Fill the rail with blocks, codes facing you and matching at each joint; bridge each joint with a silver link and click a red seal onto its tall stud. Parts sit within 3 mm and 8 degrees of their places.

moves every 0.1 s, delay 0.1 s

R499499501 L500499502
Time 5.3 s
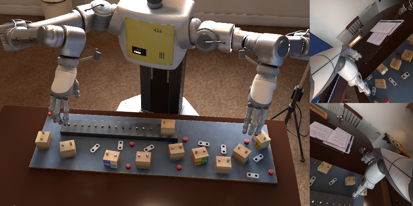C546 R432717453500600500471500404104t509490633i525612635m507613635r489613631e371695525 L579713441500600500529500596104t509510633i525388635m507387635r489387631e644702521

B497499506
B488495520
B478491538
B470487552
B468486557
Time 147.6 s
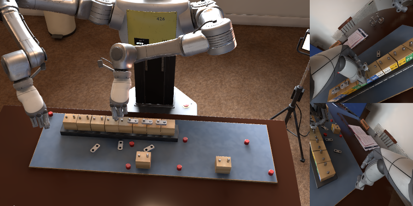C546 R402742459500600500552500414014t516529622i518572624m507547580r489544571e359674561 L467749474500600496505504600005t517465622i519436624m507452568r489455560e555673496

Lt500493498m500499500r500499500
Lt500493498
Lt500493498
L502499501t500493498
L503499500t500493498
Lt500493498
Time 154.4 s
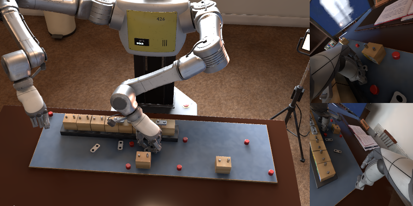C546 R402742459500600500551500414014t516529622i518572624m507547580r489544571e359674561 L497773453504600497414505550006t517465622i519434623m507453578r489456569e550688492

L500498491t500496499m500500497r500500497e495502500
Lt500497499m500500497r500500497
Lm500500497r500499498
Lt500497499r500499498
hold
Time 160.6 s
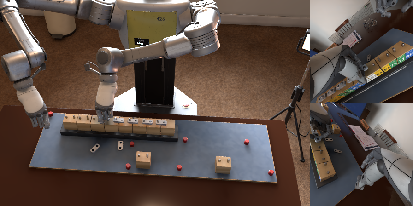C546 R402742459500600500551500414014t516529622i518572624m507547580r489544571e359674561 L454754474500600495508505600006t517465622i519436623m507451567r489454560e542675497

L501507501
hold
hold
Lt500495499i501505499
Lt500498500i500502500
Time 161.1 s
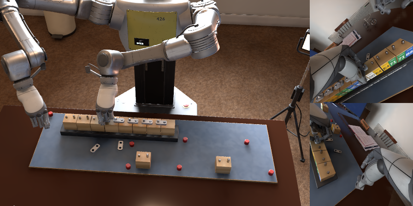C546 R402742459500600500552500414014t516529622i518572624m507547580r489544571e359674561 L454757474500600495508505600006t517465622i519436623m507451567r489454560e541677496

Lt500501500i500499500
hold
Lt500501500i500499500
Lt500501500i500499500
L501498501t499503500i499497500
L502495500500499500500t499508500i499490500m500501504r500501503
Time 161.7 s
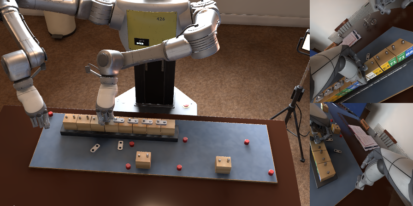C546 R402742459500600500551500414014t516529622i518572624m507547580r489544571e359674561 L454757474500600495508505600008t517467622i519434624m507451567r489454560e541677496

L508484497500495500500i499491500m500502507r500502506
R503499501 L517473493500489500500t499504500i499494500m500501509r500503507
R513500500499497500500 L531472487501479500500t500500501i500499500m500501508r500502507e511481506
R525502498499493500500 L542479482501470500500t500499500r500501505e512484505
R538508495499489500500 L547486478501466500500t500499500m500500503e512490503
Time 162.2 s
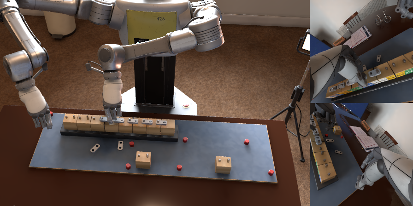C546 R405743459500600500554499416014t516529622i518572624m507547580r489544571e359674560 L464747470501600496485504599018t516473622i517425624m507453578r489457569e545671498

R547514493499487499500 L549491477501465500500r500500502e512495501
R551518493499486499500 L550494477501465500500m500500501e512498500
R551518494498486499500 L549495479501466500500e512501499
R550517495498486498500 L547496480501467500500e511502499
R547514495499487498500 L544497481501469500500
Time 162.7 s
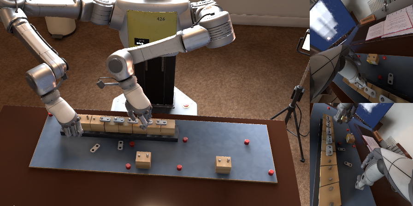C546 R430751455501600498573497432014t516529622i518572624m507547580r489544571e366675545 L489743458500600499430501571018t516473622i518426624m507453580r489457571e553668499

R538509496499489499500 L535498485501475500500
R528504498499492499500 L525499489500482500500e501499500
R515501500 L513499495500491499500e496496502
hold
hold
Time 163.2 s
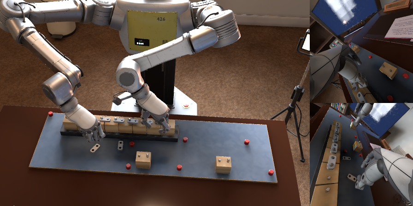C546 R445755453504600497582496443014t516529622i518572624m507547580r489544571e373678534 L502742452500600500410500544018t516473622i518426624m507453580r489457571e557667499

L501500501
hold
hold
R501498501
hold
hold
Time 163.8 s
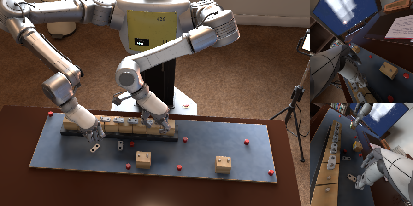C546 R445755453504600497582495443014t516529622i518572624m507547580r489544571e373678534 L502743452500600500410500544018t516473622i518426624m507453580r489457571e557667499

hold
R502511501
R502524501e503510491
R501535501e504513489
R500537501e505514488
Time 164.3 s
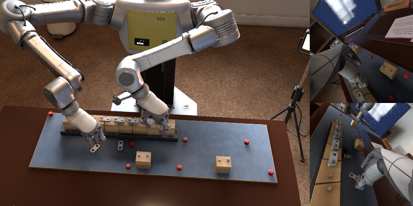C546 R445762452504600497582495443014t516529622i518572624m507547580r489544571e373680533 L502742452500600500410500544018t516473622i518426624m507453580r489457571e557667499

R501530501
R501520501
R501509501
R501502501
hold
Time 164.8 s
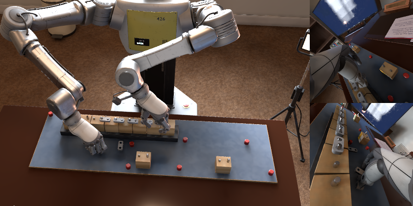C546 R445773452504600497582495443014t516529622i518572624m507547580r489544571e374685529 L502742452500600500410500544018t516473622i518426624m507453580r489457571e557667499

hold
Rt500503501i500496500
R501501501500499500500t501504501i501495500
hold
Rt501505500i501495500
Ri500495500
Rt501505500i500495500
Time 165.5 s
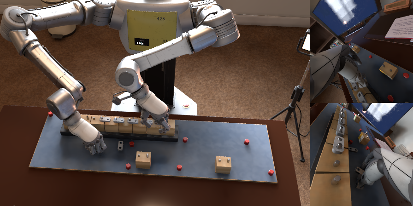C546 R445773453504600497582495444010t516531622i519567624m507547580r489544571e374685529 L502742452500600500410500544018t516473622i518426624m507453580r489457571e556667499

Rt501504500i500495500
R500501502t500501500i500499499
Rt500504499i500496498m500500498r500500499
R500498502t500506498i501493497m500500496r500500497
R500493502t500506498
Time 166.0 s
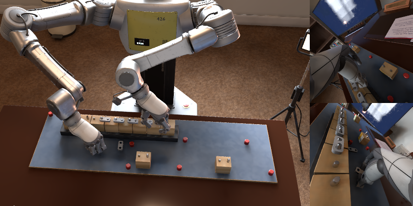C546 R446773452504600497583495444006t517534622i519565623m507547579r489544571e374685529 L502743452500600500410500544018t516473622i518426624m507453580r489457571e557667499

R501487501t500506498m500500497r500500497
R501482502500501500500t500506498m500500497r500500497
R499473506500505500500
R494465510500511500500t500506498m500500497r500500497e496474517
R488466517500519501500t500506498m500500497r500501497e491473526
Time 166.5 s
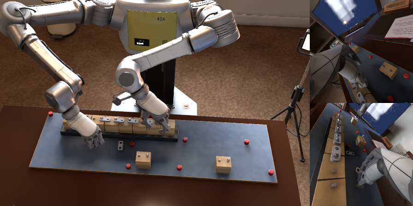C546 R444764454504600497579495439005t517534622i519564623m507547574r489544566e373682533 L502743452500600500410500544018t516473622i518426624m507453580r489457571e557667499

R485472523500526501500e480492531
R483476526500531500500t500506498m500500497r500501497e475507532
R480478528500535499500e478507531
R479481530500537499500t500506498m500501497r500501498
R480485529500537500500t500506498r500501498
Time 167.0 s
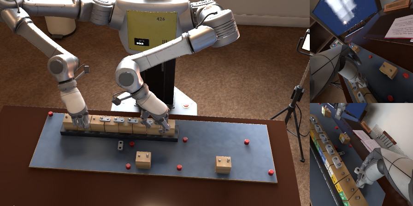C546 R435750466502600495537495407005t517534622i519564623m507547570r489545562e363677550 L502743452500600500410500544018t516473622i518426624m507453580r489457571e557667499

R483492525500532500500t500506498
R487501519501524500500t500506498m500501499r500501499
R492505512501515501500t500506499
hold
R501501502
